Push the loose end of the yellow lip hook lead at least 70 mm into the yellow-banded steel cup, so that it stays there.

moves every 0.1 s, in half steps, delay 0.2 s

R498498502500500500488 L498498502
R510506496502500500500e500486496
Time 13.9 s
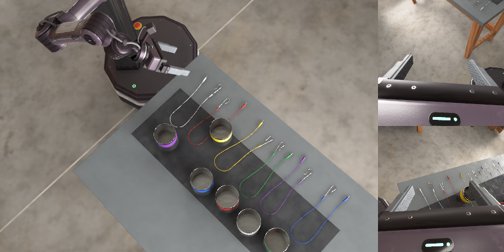C568 R467799427576564511539468413110e361794452 L518792563523568430403523490110e464772670

R530520486506500502477e506470486
R552536476510500502500 L498500502
R568546468514502502466
R576550462516502504500
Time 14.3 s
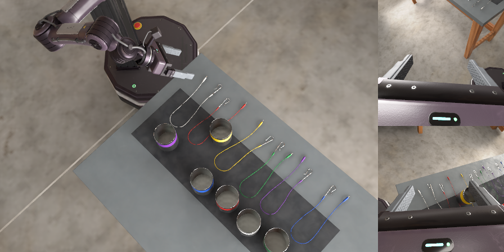C568 R474803424576564514539473412095e363789449 L518792563523568430403523490110e464772670

R578550462516502504483
R578548464514502504500e572490452
R576548464514502504489e578492454
R578548462514504508500e588484456
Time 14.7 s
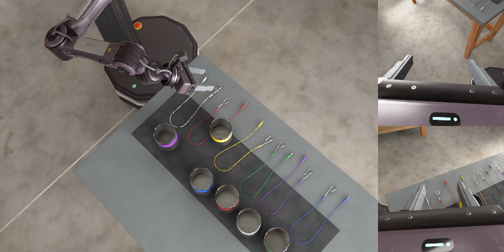C568 R492815415573564522539486409063e377786438 L518792563523568430403522490110e464772670

R576550460512504514488e600480462
R576550462506500518500
R574552462500498522500
R572554462494494522500
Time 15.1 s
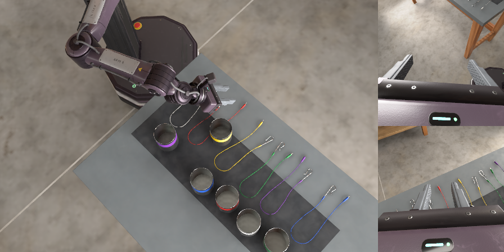C568 R509827406567569527539498408040e399782429 L518792563523568430403523490110e464772670

R570558464492492520500
R560556470490494518500
R546546476490496514500e618492525
R528530484494500510500
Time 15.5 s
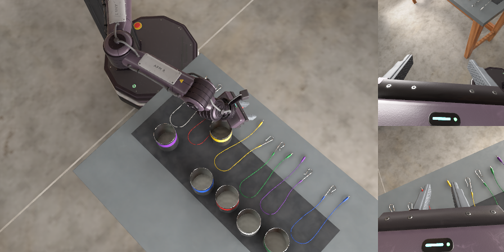C568 R525840398554580527544501410040e430778429 L518792563523568430403522490110e464772670

hold
R498500500498500500500
hold
hold
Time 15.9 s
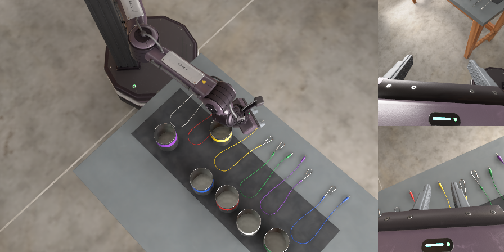C568 R529844395550583525545500410040e440778431 L518792563523568430403522490110e464772670

R510528508496500506484
R518556514494500510500
R518562512494502512500
R512552508494502510500
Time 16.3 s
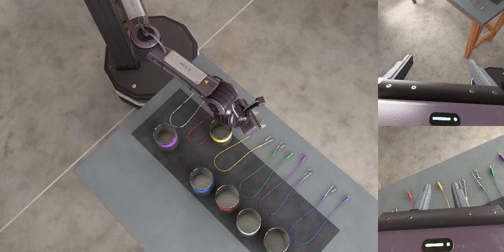C568 R531851397547585523545500411040e444779433 L518792563523568430403523490110e464772670

R506536506496500506500
R498520504
R496510504
R498506504
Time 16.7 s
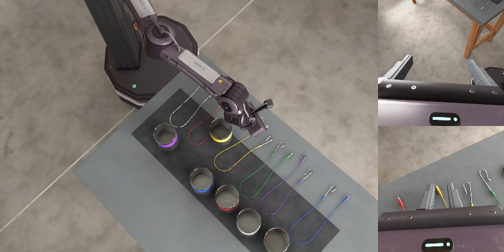C568 R533860397542588521544500410024e450782436 L518792563523568430403522490110e464772670

R500506506
R498506506
hold
hold
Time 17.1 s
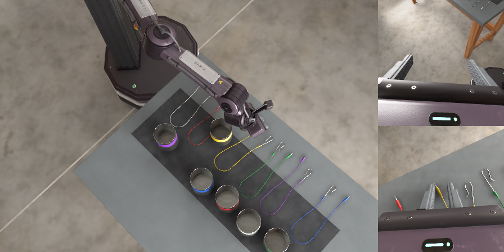C568 R533862398542588521544500410024e451783436 L518792563523568430403522490110e464772670

hold
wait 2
R496494506
R494494506
hold
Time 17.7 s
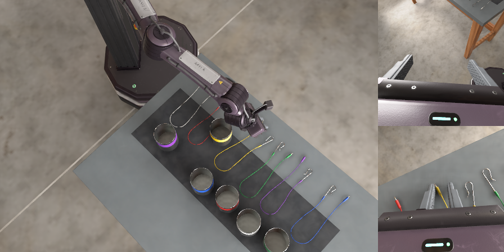C568 R533862398542588521544500410024e450783436 L518792563523568430403522490110e464772670

hold
hold
R498496504500500500490
R496496504500500500476
R496496504
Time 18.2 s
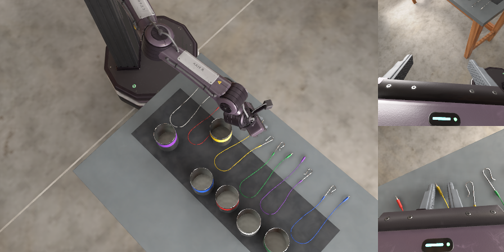C568 R533862398542588521544500410024e449783436 L518792563523568430403522490110e464772670

R496496504
hold
hold
hold
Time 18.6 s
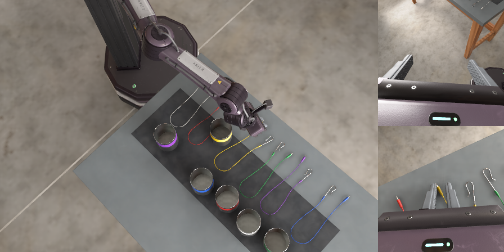C568 R533861398542588521544500410003e449783435 L518792563523568430403522490110e464772670

R498494504
R498474502
R498448500500502498500
R500420496502510490500
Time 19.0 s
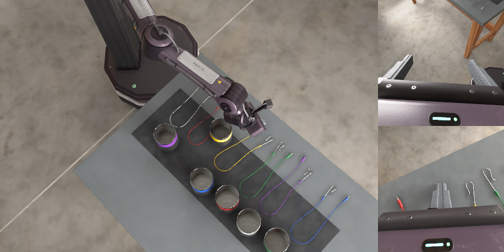C568 R533861398542588521544500410000e449782435 L518792563523568430403522490110e464772670

R504404492506520484500
R504398488508524480500
R508396486508522478500
R510398484508522478500
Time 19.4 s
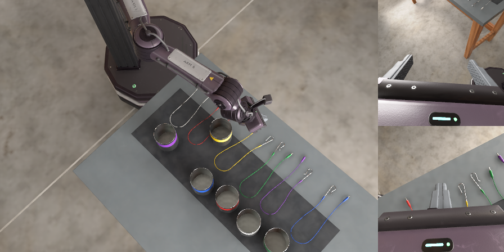C568 R534843396552584518535499406000e438777431 L518792563523568430403522490110e464772670

R512398484506524478500
R512398482504524478500
R510398480502522478500
R510400480502522484500
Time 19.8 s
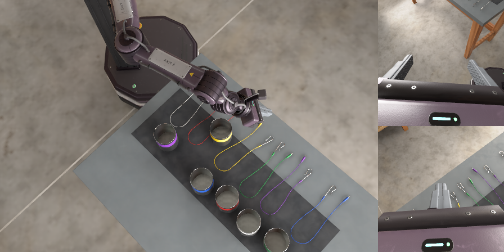C568 R537820392568573512517500401000e429776428 L518792563523568430403522490110e464772670

R510400482500524488500
R512400482500524492500
R510402482500524492500
R510402484498524492500
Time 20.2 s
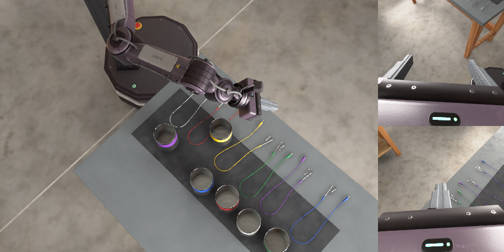C568 R539798387576564499499500400000e428774428 L518792563523568430403522490110e464772670

R508400486498522492500
R506398486498522492500
R504400488498524494500e530456516
R502400492498524494500
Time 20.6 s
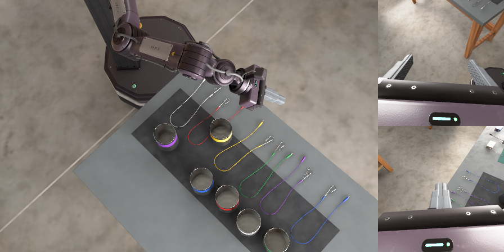C568 R542777382579560485481500402000e434768430 L518792563523568430403522490110e464772670

R498396494496524492500
R498398498496524492500
R494396500496524492500
R480396502494524490500
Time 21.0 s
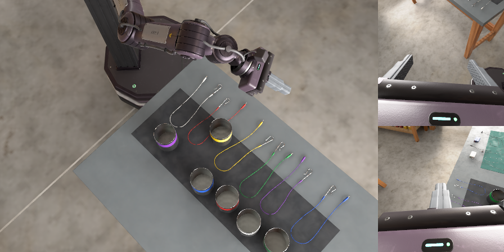C568 R542755380578555470464500407000e440758434 L518792563523568430403522490110e464772670

R462400504492522486500
R448408506490514484500
R438418508490506486500
R436436512492502486500
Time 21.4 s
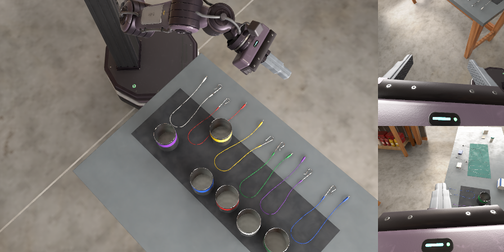C568 R537732380576546455449500414000e438753435 L518792563523568430403522490110e464772670

R438452512492500486500
R440466512490500486500
R438472512490500484500
R436478512492498484500
